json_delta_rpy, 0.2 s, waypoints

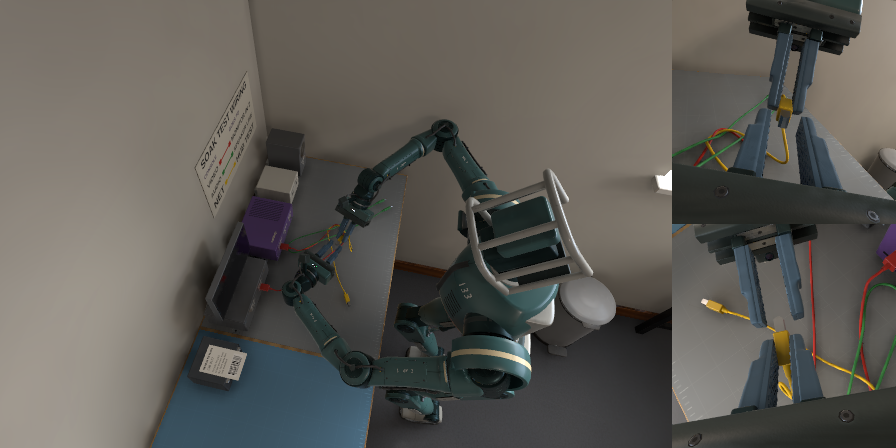R 462 -158 131, 26 57 -78, 91 -42 0, 12. L 479 -119 123, -40 -91 -6, -91 41 -1, 24. Base. Camera 373 539 1271, 9 -54 -84, -98 -21 4

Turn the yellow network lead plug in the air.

{"right": {"position": {"x": 0.0, "y": -0.1, "z": 0.0}, "grip": 0.00}, "left": {"position": {"x": -2.2, "y": -5.9, "z": -1.0}}}
